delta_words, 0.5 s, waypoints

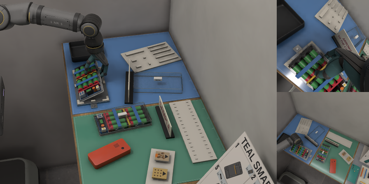R -167 997 1250, -53 84 -11, 83 54 17, 30, tips 13 18 105, 17 61 105, 3 61 105. Base. Camera 1043, 1 66 75, 100 -1 0

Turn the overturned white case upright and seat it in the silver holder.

R right 3 down 7 away 2 tipaway 1 ccw 1 tipright 2 open 7t500495500i500503500m500504500 B500500500
